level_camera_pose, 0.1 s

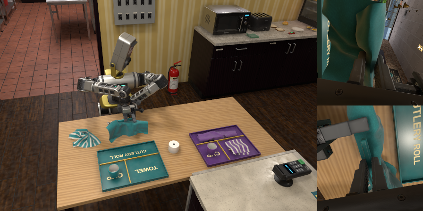R -170 998 1229, -2 100 4, 30 4 -95, 8. L -113 1043 1250, 29 3 -96, 1 -100 -3, 16. Base. Camera 1178, 2 58 81, 100 -4 0
R458750557498600504530504405008 L472761562529503404501400497016 B500500500

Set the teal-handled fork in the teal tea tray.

R458748557498600503530504405005 L472761562529503404501400497012
